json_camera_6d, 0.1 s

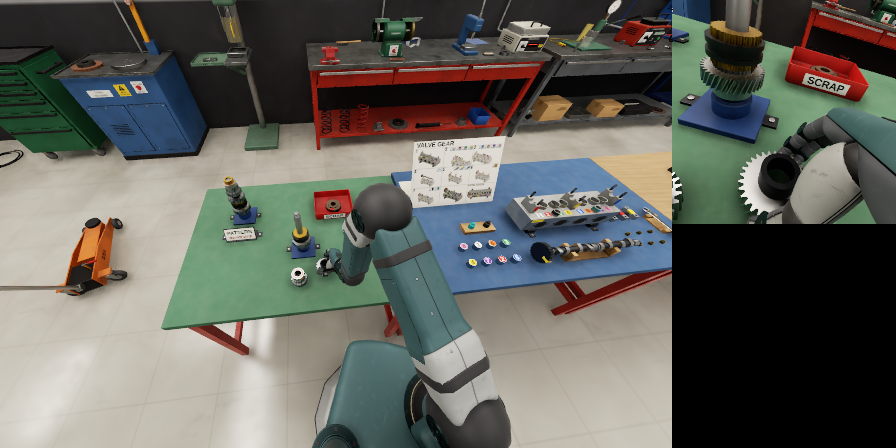R -43 166 914, -44 52 73, 9 -78 62, 60, tips 15 8 125, 21 84 125, 4 83 125. Base. Camera 841, 0 -62 -79
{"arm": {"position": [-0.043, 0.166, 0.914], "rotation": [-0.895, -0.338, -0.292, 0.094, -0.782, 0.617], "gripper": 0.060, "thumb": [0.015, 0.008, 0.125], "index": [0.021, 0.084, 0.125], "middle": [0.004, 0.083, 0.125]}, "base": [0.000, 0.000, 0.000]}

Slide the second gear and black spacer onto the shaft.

{"arm": {"position": [-0.043, 0.153, 0.897], "rotation": [-0.894, -0.339, -0.292, 0.095, -0.781, 0.617], "gripper": 0.045, "thumb": [0.017, 0.042, 0.119], "index": [0.020, 0.061, 0.121], "middle": [0.005, 0.068, 0.122]}, "base": [0.000, 0.000, 0.000]}
